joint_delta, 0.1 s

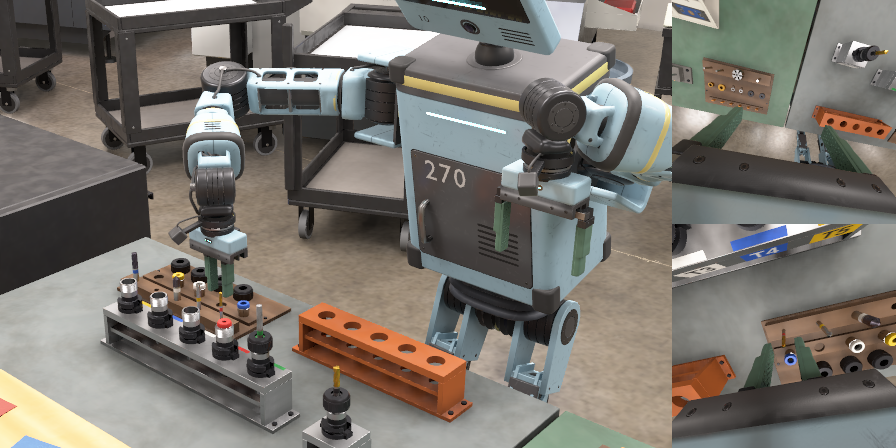R joints 103 62 -110 109 85 -73 47, 416 -339 101, -1 0 -100, 0 -100 0, 30. L joints 130 55 -96 90 -73 107 -143, 457 357 401, 0 0 -100, 0 -100 0, 110. Torso joints 505. Base. Camera 1644 998 1021, -70 -59 -40, -65 76 0

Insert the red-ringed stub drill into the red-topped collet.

R467491494485477530503500 B500500500
